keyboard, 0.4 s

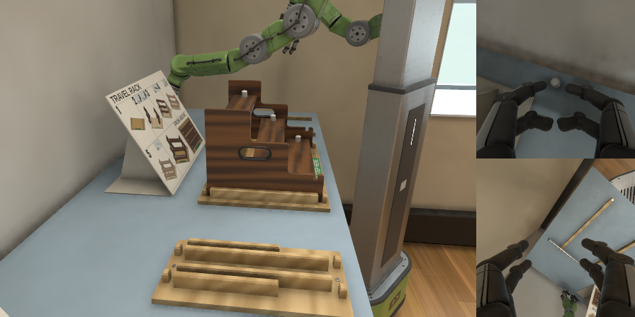R 191 148 1662, -26 95 15, 49 27 -83, 82, tips 18 -49 146, 18 49 147, -18 49 147, -18 -49 147. L -323 419 1333, -44 88 -18, -19 11 98, 26, tips 18 21 137, 18 -22 146, -18 -11 109, -18 11 108. Base. Camera 458, 0 38 93, 100 0 0

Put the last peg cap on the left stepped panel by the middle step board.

L> a2 f1 s1 x1
